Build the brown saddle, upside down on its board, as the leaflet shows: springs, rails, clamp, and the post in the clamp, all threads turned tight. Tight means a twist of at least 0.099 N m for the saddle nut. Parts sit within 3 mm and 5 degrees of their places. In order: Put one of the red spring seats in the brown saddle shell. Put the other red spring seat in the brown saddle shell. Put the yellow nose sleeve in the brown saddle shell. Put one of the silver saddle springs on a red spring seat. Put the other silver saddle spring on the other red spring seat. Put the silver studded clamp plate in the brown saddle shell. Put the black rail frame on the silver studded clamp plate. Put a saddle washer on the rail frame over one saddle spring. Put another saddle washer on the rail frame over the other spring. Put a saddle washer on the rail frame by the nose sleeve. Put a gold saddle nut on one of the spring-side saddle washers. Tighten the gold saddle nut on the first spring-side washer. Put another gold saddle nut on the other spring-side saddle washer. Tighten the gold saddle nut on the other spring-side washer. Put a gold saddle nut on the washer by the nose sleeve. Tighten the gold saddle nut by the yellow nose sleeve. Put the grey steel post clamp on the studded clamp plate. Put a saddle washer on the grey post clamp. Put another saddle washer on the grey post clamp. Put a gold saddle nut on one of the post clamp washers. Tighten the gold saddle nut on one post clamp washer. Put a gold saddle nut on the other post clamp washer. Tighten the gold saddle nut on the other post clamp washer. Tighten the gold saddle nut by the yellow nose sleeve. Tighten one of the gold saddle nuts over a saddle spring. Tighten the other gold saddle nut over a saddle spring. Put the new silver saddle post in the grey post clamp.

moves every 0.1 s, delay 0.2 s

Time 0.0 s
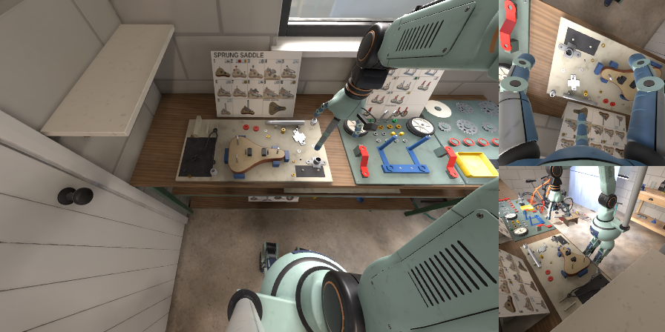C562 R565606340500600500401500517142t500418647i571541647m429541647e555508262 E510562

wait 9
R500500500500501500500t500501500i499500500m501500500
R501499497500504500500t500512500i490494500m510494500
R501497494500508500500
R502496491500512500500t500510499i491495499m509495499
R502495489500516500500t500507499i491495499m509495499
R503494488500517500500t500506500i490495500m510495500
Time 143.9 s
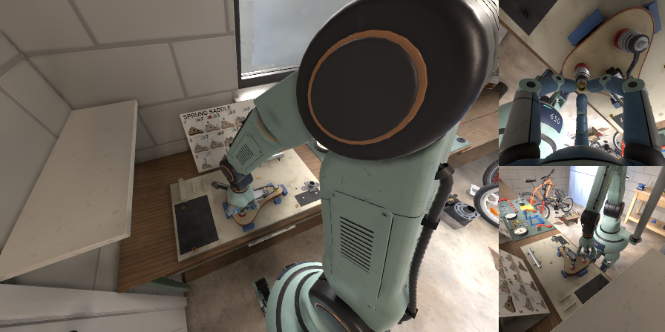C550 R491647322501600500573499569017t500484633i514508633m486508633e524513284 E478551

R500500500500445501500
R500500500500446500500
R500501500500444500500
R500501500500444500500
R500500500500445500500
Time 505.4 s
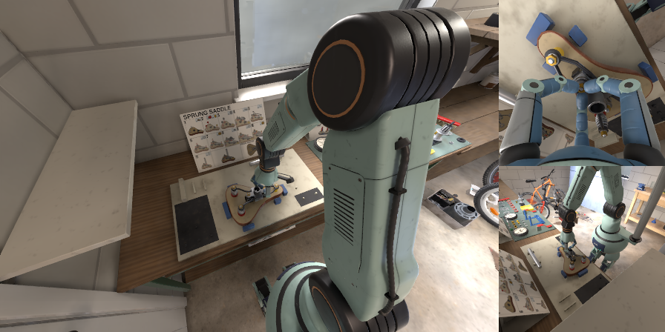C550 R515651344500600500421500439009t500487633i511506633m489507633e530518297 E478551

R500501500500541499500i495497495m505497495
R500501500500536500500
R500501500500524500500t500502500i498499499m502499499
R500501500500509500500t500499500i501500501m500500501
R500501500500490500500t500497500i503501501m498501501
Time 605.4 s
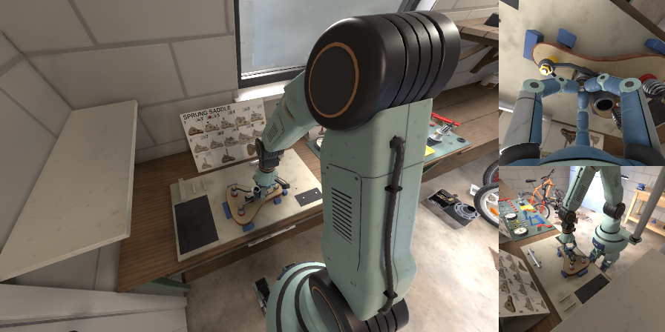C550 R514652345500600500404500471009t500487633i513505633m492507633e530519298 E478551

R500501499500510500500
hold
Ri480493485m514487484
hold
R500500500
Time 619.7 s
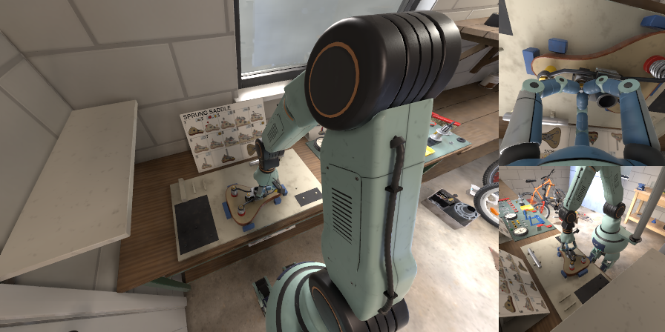C550 R514652344500600500400500496008t500488632i510505632m490506632e530518298 E478551

R500501500500491500500t500493501i506503501m494504501
R500500500500498500500t500496501
Rt500499500m497501501
hold
hold
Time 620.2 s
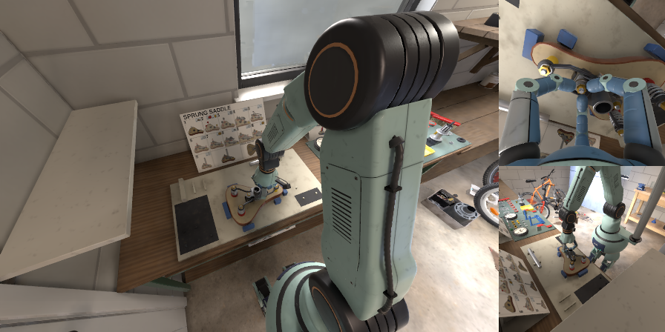C550 R514653344500600500406500465021t500481633i516508632m484510632e530519298 E478551

R500500500500493500500t500502499i498499499m502499499
R500499500500486500500t500506497i493497496m507496496
R500499500500483500500t500502499i497499498m503498498
R500499501500483500500t500505498i493496496m507496496
R500499501500483500500t500500501i500500501m500500501
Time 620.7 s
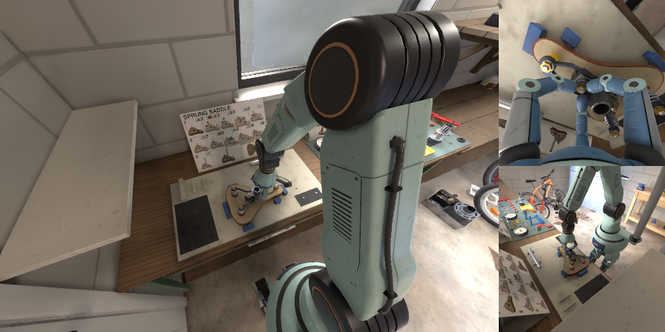C550 R514652344500600500412500452015t500485631i513507631m487508631e530519298 E478551

R500499500500484500500t500503499i495497498m505497498
R500500500500490500500t500498502i503502503m497502503
hold
hold
Rt500504501i498499502m502499502
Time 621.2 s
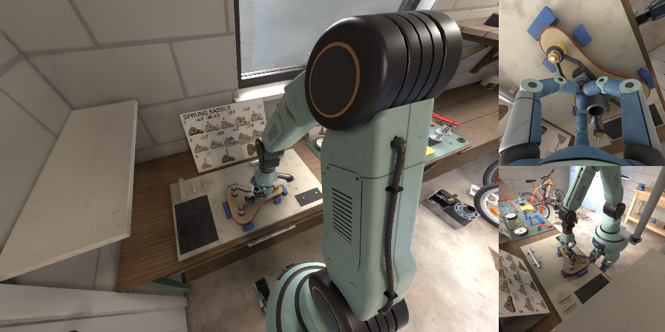C550 R514652344501600500426500432008t500487630i510506629m490506630e530518298 E478551

Ri498499502m503498501
Rt500505500i498499502m504498500
Rt500500499i498498502m504497500
R500501500t500500499i497498501m500500499
Rt500504497i497498498m505497496
hold
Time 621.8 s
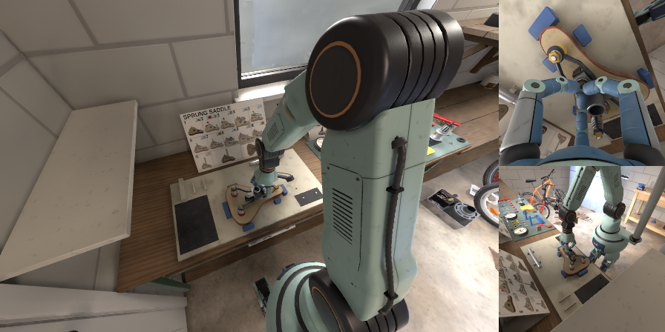C550 R514652344500600500427501432007t500488633i509505631m489506633e530518298 E478551

Rt500505498m506497496
Rt500505497i497498497m507496495
Rt500506497i495497497
Ri495497496m508495494
hold
Rt500507496i493496495m509494493
hold
Rt500508495i492495494m510493492
Ri491494494m511492492
Rt500509494i491494493m512492491
Ri490494492m512492490
Rt500510493i489494491m513491489
hold
Rt500511493i488493490m514490488
hold
Rt500512492i487492489m515490487
Rt500512491i486492488m516489486
hold
Rt500513491i485491487m517489485
Rt500514490i484491486m518488484
hold
R500501499500504500500t500515489i483490485m519487482
R500501499500508500500
R500501500500509500500t500516488i482489483m520487480
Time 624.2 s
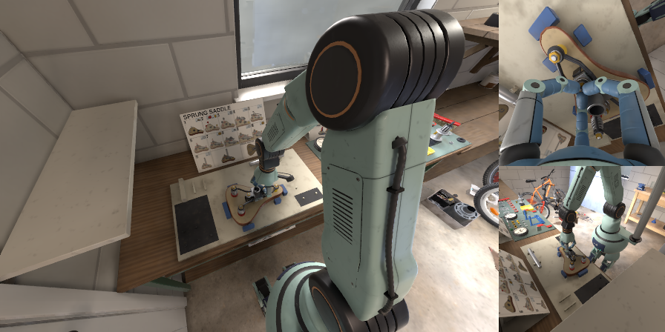C550 R514652344501600500427501432007t500488633i508505631m490507633e530518298 E478551

R500501500499509500500
R500501500499509500500t500517487i481489482m521486479
R500501500500509500500
R500501500500509500500i480489480m522486477
R500501500500509500500t500518486m523485477
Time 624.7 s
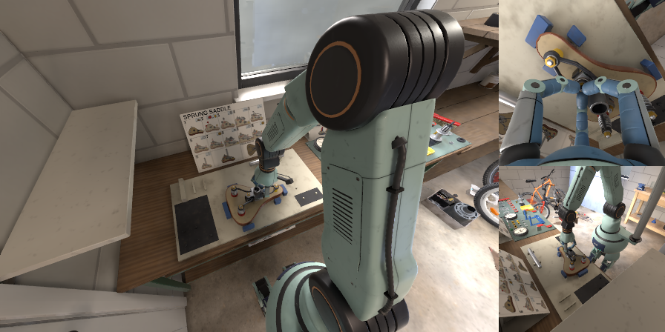C550 R515652344501600500416500445007t500488633i509505631m490507633e530518298 E478551

R500502500500510500500t500518485i479489479m523485476
R500501500500510500500
R500501500500509500500t500519485i478488478m524484475
R500501500500509500500
R500501500500509500500
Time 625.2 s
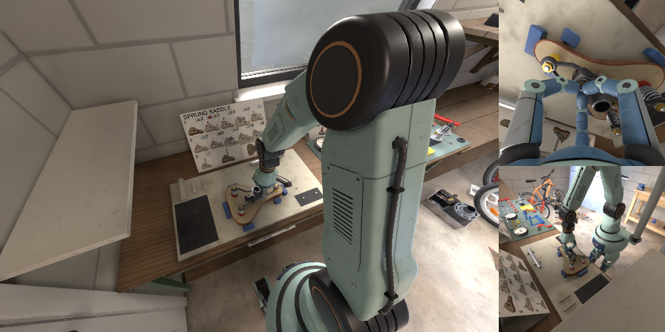C550 R515652344501600500409501459007t500488633i509504631m490507633e530518298 E478551

R500502500499509500500
R499502500499509500500
R499502500500509500500
R500502500500509500500i477490477m524484474
R500502500500510500500
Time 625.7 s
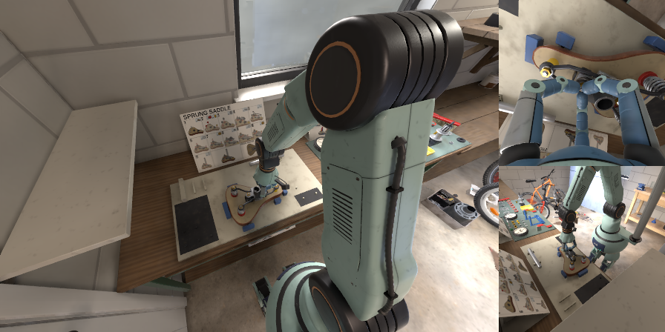C550 R514652344501600500403501476007t500488633i509504631m490507633e530518298 E478551

R500502500500510500500
R499502499500509500500
R499502499500509500500
R500502500500509501500
hold
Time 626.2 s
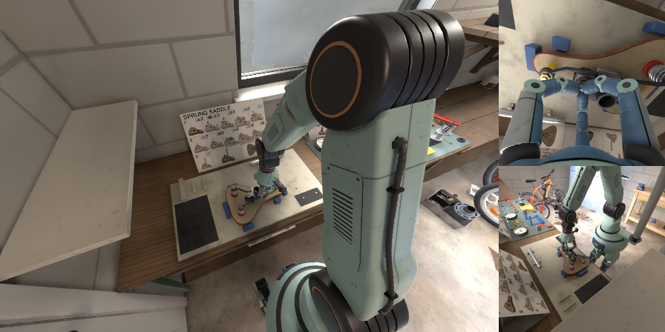C550 R514652344501600500400501492007t500488633i510503631m490507633e530518297 E478551

R499502499499502500500
Ri475492477m522483474
R499502499500501500500
hold
hold
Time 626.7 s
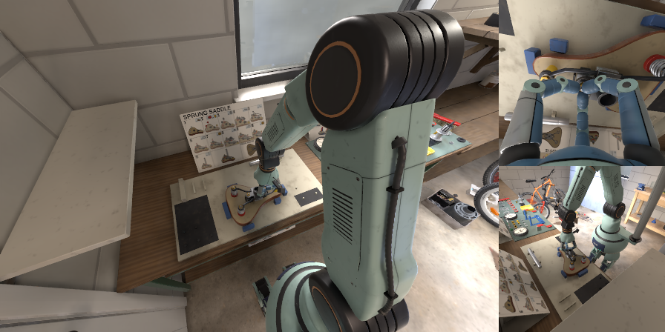C550 R514652344500600500400500498007t500488633i510503631m490507633e530518298 E478551

R500500500500500500500
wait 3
R499501500t500516487i478493480m520484478
R499502500499498500500t500507495i489497493m509492492
R499502500499482500500t500499500i500501500m499500500
R499502499500467500500t500497500i502501500m498502500
R500502500500474500500t500495500i505503500m496503500
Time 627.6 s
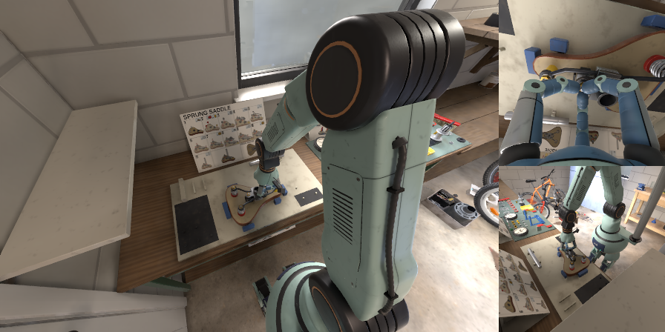C550 R514652345501600500400501497007t500488633i510503631m490507633e530518298 E478551

R500501500t500492500i508505501m494504500
Rt500494500i509506503m495502500
Rt500497500i507506503
Ri502502502
Rt500501499i499500500
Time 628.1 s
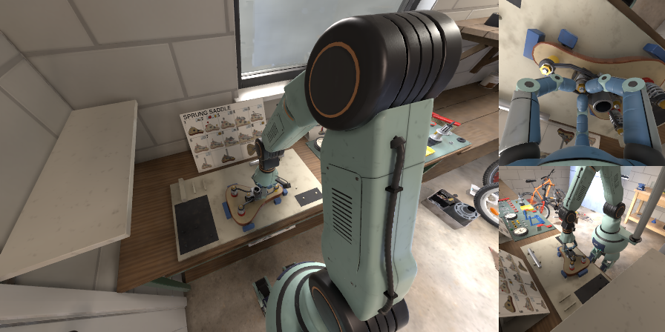C550 R514652344501600500406501465021t500481633i516507631m485510633e530518298 E478551

R500500500500499501500t500503500i496498500m502498500
R500500500500497501500t500504498i496498497m504497497
R500501500500494500500t500502500i497499500m502498500
R500502500500492500500t500503498i495498497m505497497
R500502500500492500500t500499501i501501501m499500501
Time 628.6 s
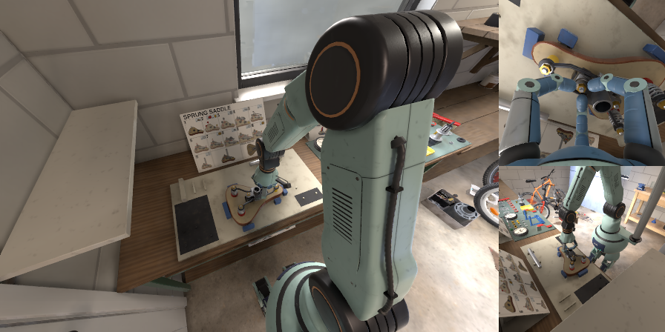C550 R514652344500600500407500463019t500483633i515509632m485509633e530518298 E478551

Rt500500501i501500501
hold
hold
Rt500505500i496498500m504498500
hold
Rt500505500i495498500m505498500
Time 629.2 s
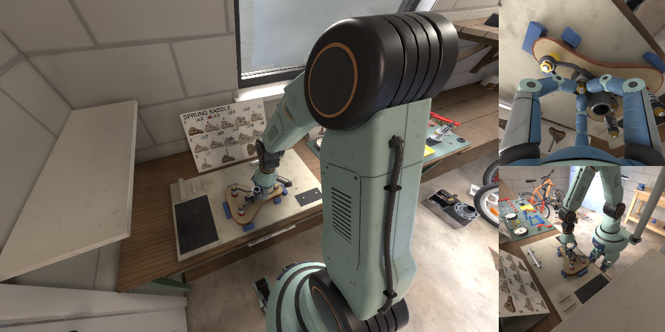C550 R514653344500600500411500454017t500484633i515508633m486508632e530519298 E478551

Rt500499500i496498500m505498500
Rt500503497i497498497m504498497
Rt500508494i490494491m510494491
Rt500514490i484491485m516490485
Rt500514490i483490485m517490484
hold
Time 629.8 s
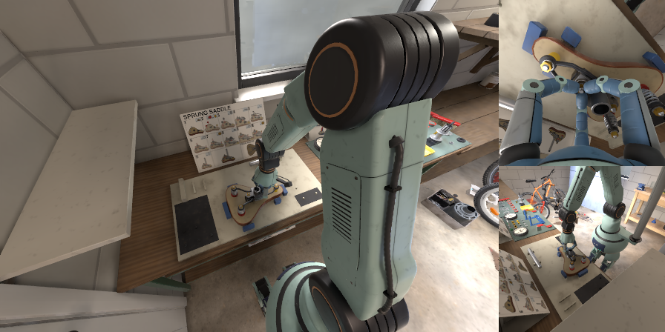C550 R514653344500600500411500454008t500488632i510506632m490506632e530519298 E478551

hold
hold
hold
R500500500500500500500
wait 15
R500500500500507500500
R500500500500513500500
R500500500500509500500
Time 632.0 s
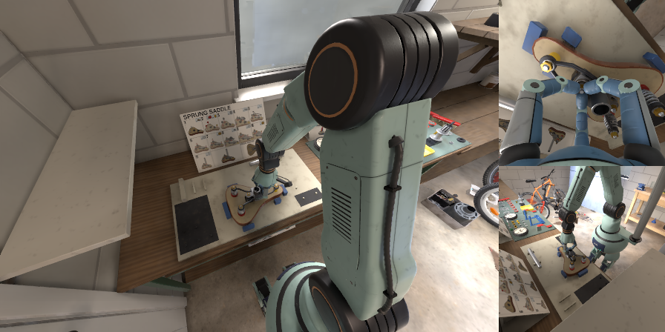C550 R514653344500600500411500454008t500488632i510506632m490506632e530519298 E478551

R500500500500503500500t500513491m517489484
hold
hold
R500500500500507500500
R500500500500513500500
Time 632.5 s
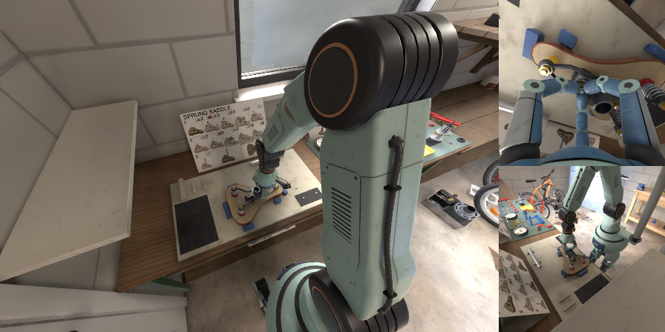C550 R514653344500600500407500464008t500488632i510506632m490506632e530519298 E478551

R500500500500510500500
hold
hold
R500500500500507500500
R500500500500513500500
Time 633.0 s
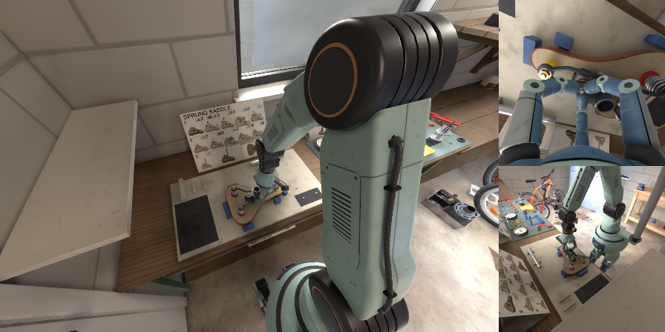C550 R514653344500600500403500476008t500488632i511506632m490506632e530519298 E478551

R500500500500510500500m517488483
hold
hold
hold
R500500500500507500500
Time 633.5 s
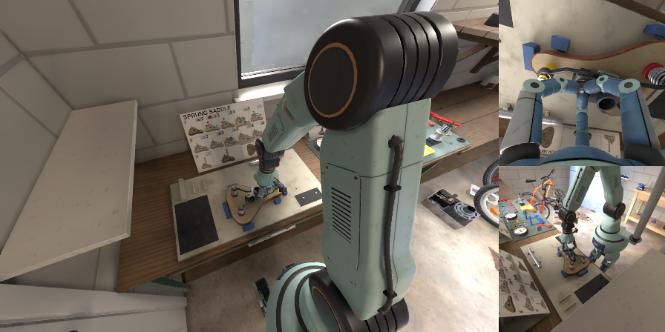C550 R514653344500600500401500488008t500488632i511506632m490506632e530519298 E478551

R500500500500512500500
R500500500500508500500
hold
hold
Rt500507496i490495493m509493493
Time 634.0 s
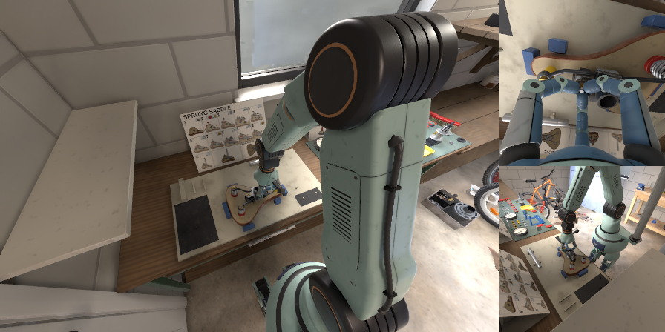C550 R514653344500600499400500498008t500488633i511505632m490506632e530519298 E478551

R500501500500498500500t500500499i499500500m501500500
R500501500500482500500t500498500i502501500m498501500
R500501500500467500500t500495500i504502500m496502500
R500500500500475500500t500493500i506503500m494504500
R500500500500491500500i505503500m494503500
Rt500498500i502502500m496502500
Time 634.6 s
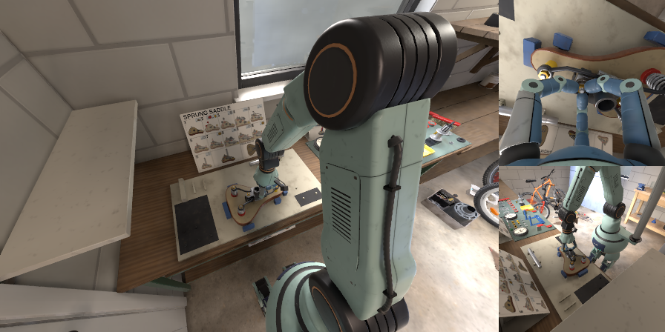C550 R514653344500600499404500473012t500486633i513507632m489507632e530519298 E478551

hold
hold
R502494500501502500500
R504489501501504500500t500501500
R510490504500508500500i499500500m501499500
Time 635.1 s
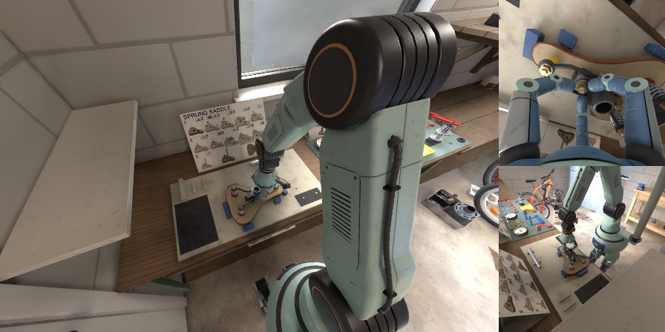C550 R514653344501600500406500465023t500481633i517509632m483510632e530519298 E478551

R515494506500513500500
R519496507500516500500
R519496507500516500500
R518497507500516500500
R516498506500514500500
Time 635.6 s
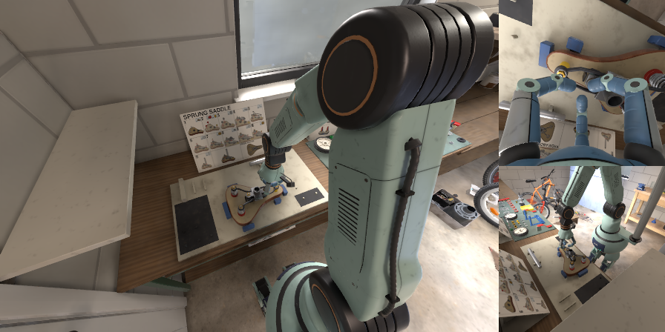C550 R521648346500600500402500483021t500482633i516509632m484509632e533517296 E478551

R511504504500509500500
R506508502500504500500
R502507501500502500500
hold
R500500500
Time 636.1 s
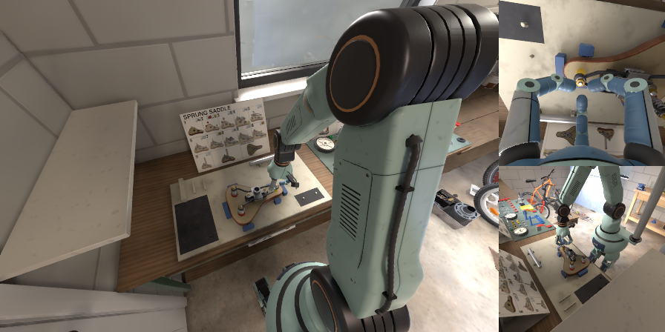C550 R528649349500600500400500504021t500482633i516509632m484509632e536517298 E478551

hold
R500501500
R500504501
R500507502500499500500
R500509501
R500508500
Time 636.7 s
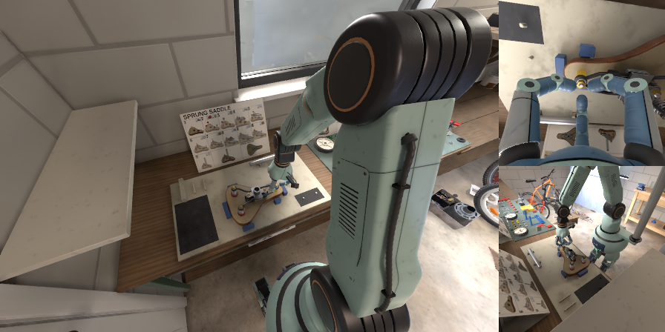C550 R528651349500600500400500504021t500482633i516509632m484509632e535518299 E478551

R500505500
hold
hold
Rt500505500i496498500m504498500
hold
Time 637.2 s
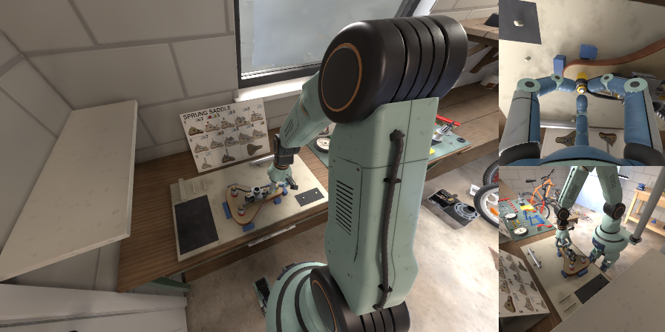C550 R528654350500600500400500503021t500482633i516509632m484509632e535520302 E478551

Ri496497500m504498500
Rt500504500i496497500m504497500
Rt500504500i496497500m504497500
Rt500499500i498499500m504497500
Rt500502498i496498497m504498497
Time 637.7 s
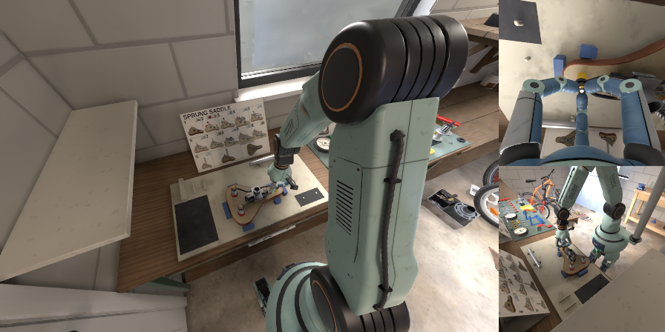C550 R528654350500600500400500503010t500487633i511506633m489506633e535520302 E478551

Rt500503497i495497496m504498496
hold
Ri496498497
hold
hold
hold
hold
Ri496497497
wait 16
R500500500500505500500
R500500500500509500500
R500500500500510500500
R500500500500511500500i494496496m504496497
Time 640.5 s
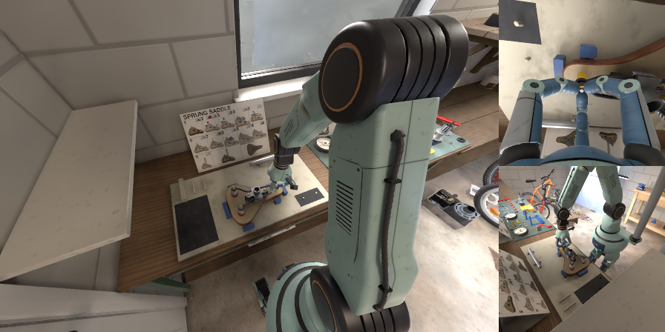C550 R528654350500600500400500506008t500488632i511506632m490506632e535520302 E478551

R500501500500511500500
R500501500500511499500t500505498i492496495m505494496
R500501500500510499500t500506497i491496494m506494495
R500501500500510500500
R500501500500511500500t500507496i489496492m507493494
